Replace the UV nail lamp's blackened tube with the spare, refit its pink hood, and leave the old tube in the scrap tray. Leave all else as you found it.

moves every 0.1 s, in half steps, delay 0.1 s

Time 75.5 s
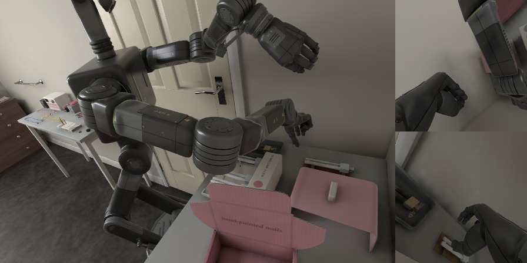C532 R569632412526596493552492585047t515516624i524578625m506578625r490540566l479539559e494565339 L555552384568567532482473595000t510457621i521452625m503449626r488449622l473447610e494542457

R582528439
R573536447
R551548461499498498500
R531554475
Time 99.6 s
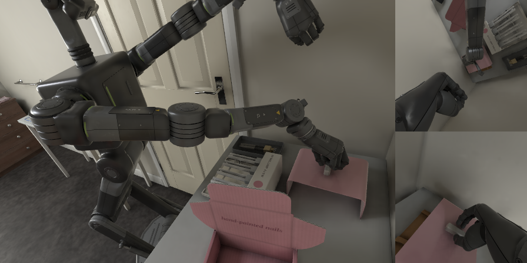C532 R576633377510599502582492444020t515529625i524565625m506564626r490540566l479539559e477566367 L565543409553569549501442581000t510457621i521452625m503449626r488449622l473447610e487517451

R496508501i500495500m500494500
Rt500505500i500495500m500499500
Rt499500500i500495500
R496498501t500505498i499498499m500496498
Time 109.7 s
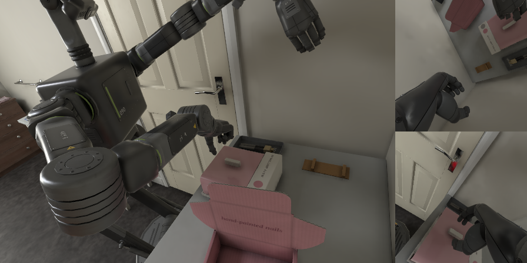C532 R493611397498600509554493584042t515518625i524575625m506575626r490540566l478539560e448548303 L565543409553569549501442581037t514479624i521428625m504427626r487427622l473425609e487517452

hold
hold
hold
hold
hold
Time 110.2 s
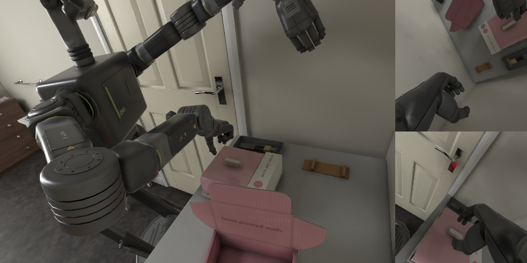C532 R493611397498600509554493584042t515518625i524575625m506575626r490540566l478539560e448548303 L565543409553569549501442581037t514479624i521428625m504427626r487427622l473425609e487517452

hold
hold
hold
hold
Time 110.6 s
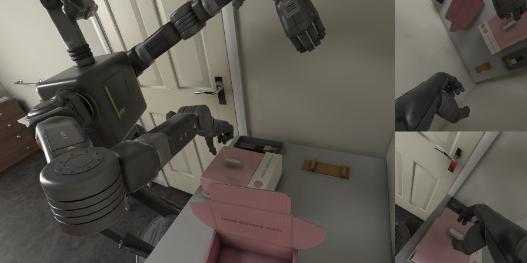C532 R493611397498600509554493584042t515518625i524575625m506575626r490540566l478539560e448548303 L565543409553569549501442581037t514479624i521428625m504427626r487427622l473425609e487517452

done
